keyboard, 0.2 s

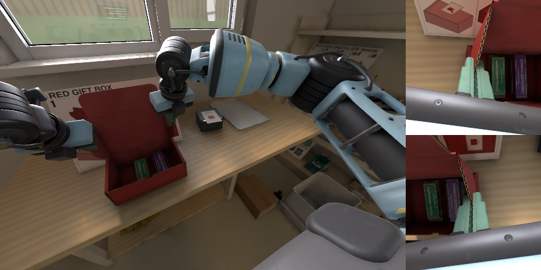R -106 251 384, -23 92 31, 80 0 61, 2. L -312 260 269, -18 81 56, 95 0 30, 2. Base. Head -25 39. Camera 439, 0 63 78, 100 0 0

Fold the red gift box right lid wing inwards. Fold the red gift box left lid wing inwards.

R> a7 f1 s7 i1 e11 j1 x2 L> d10 f1 w2 i1 q10 j1 x2
